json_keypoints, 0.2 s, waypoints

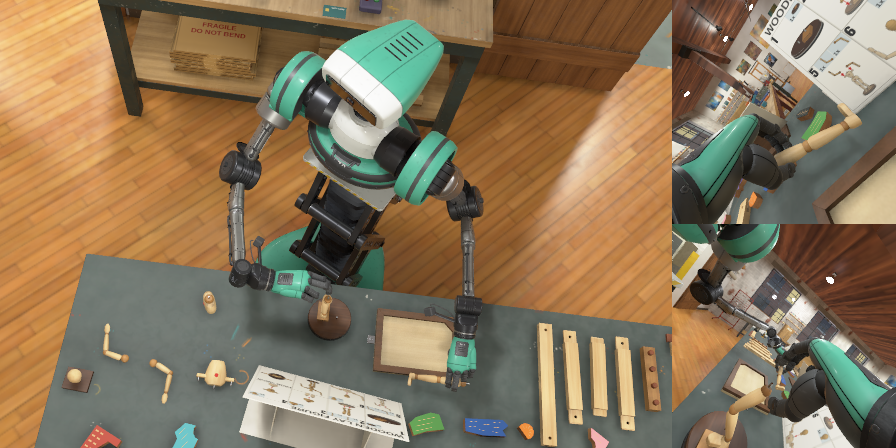R 374 140 1096, -31 60 -74, -36 65 67, 50, tips 15 14 124, 24 79 126, 6 79 125, -10 40 66, -21 39 59. L 319 575 980, 28 34 -90, -88 -29 -38, 18, tips 14 -30 124, 23 -62 125, 6 -64 125, -10 -43 56, -22 -41 51. Base. Camera 1018 418 2926, -41 -17 -90, -57 81 11
{"right": {"points": [410.6, 67.9, 1185.3, 386.3, 116.9, 1072.9, 361.0, 162.4, 1120.1], "thumb": [15.0, 14.0, 123.9], "index": [23.6, 79.4, 125.6], "middle": [6.1, 79.1, 125.3], "ring": [-9.8, 40.2, 65.8], "little": [-20.9, 39.1, 59.4]}, "left": {"points": [285.4, 534.9, 1088.1, 302.2, 569.8, 973.0, 335.2, 580.7, 987.3], "thumb": [14.3, -30.4, 124.0], "index": [23.2, -62.2, 125.2], "middle": [6.5, -63.7, 125.1], "ring": [-10.1, -43.0, 55.8], "little": [-21.8, -41.5, 50.7]}, "base": [0.0, 0.0, 0.000]}

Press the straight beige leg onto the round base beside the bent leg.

{"right": {"points": [403.4, 67.3, 1189.0, 382.6, 115.8, 1075.7, 358.6, 162.5, 1121.6], "thumb": [15.0, 13.7, 124.3], "index": [23.3, 79.2, 125.8], "middle": [6.0, 78.3, 125.2], "ring": [-9.8, 40.4, 66.4], "little": [-21.4, 39.1, 59.5]}, "left": {"points": [278.3, 503.2, 1094.0, 314.1, 551.3, 989.4, 334.4, 555.3, 1000.8], "thumb": [16.0, -53.4, 116.1], "index": [21.6, -51.0, 121.4], "middle": [5.9, -52.4, 120.3], "ring": [-10.2, -43.3, 55.6], "little": [-21.4, -41.5, 50.7]}, "base": [0.1, -0.5, 0.000]}
